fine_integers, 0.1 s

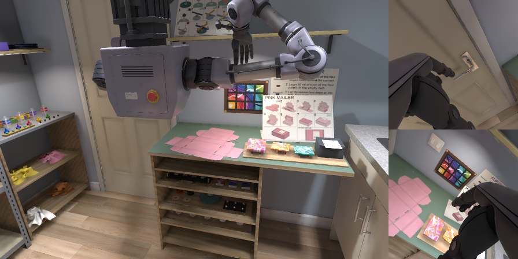R 218 -312 1346, 0 0 -100, 100 0 0, 96, tips 15 -12 123, 26 105 124, 5 106 125, -16 106 122, -40 102 103. L 592 425 1244, 0 0 -100, -100 0 0, 69, tips 24 9 124, 26 -105 125, 5 -44 74, -11 -40 66, -27 -37 60. Base. Camera -843 -442 1448, 89 28 -36, 29 -96 -4
21778,-31200,134620,22215,22213,-1,9600,1501,-1204,12307,2592,10541,12444,500,10632,12533,-1610,10617,12175,-3972,10201,10319,59244,42455,124427,-22214,22212,-2,6857,2381,905,12414,2590,-10522,12451,500,-4381,7423,-1129,-4008,6648,-2696,-3729,6023,0,0,0

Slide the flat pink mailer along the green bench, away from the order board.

21774,-31208,134638,22214,22213,-1,9600,1499,-1201,12307,2591,10539,12445,500,10631,12533,-1610,10615,12175,-3972,10200,10320,59237,42445,124425,-22214,22214,-1,4310,3481,-2095,12614,2592,-10441,12444,500,-4377,7398,-1106,-4026,6582,-2756,-3740,6040,0,5,0
